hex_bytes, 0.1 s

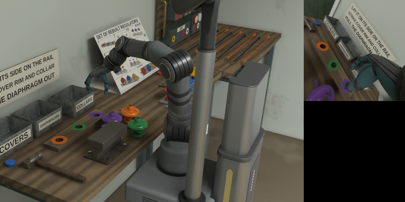R -183 688 1539, 0 100 1, -98 0 21, 47, tips 12 9 104, 20 69 106, 6 69 105. Base. Camera 850, 2 42 91, 100 -4 0

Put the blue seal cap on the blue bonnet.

8EC8B680280080374F692800800800800800800800800800800800800
